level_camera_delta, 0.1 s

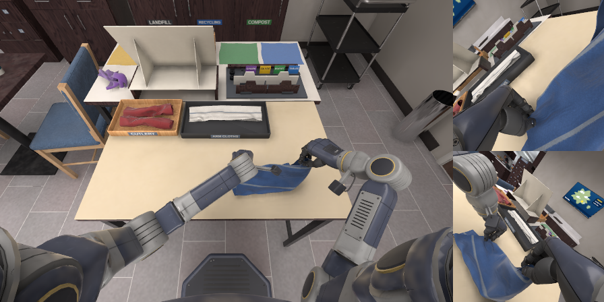R 254 553 329, -13 97 22, -52 -26 82, 0, tips 15 41 125, 22 51 126, 4 50 126, -13 47 122, -27 49 109. L 75 692 373, 0 100 -2, -14 -2 -99, 0, tips 15 -36 125, 21 -52 126, 4 -49 126, -13 -47 121, -28 -49 110. Base. Head 0 56. Camera 707, 0 83 56, 100 0 0

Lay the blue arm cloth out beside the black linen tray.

R500500500t502519493i498490496m501494497l499500500 L499505498499500500500t502481493i499511496m500505498r500500500l500500500 B500500500
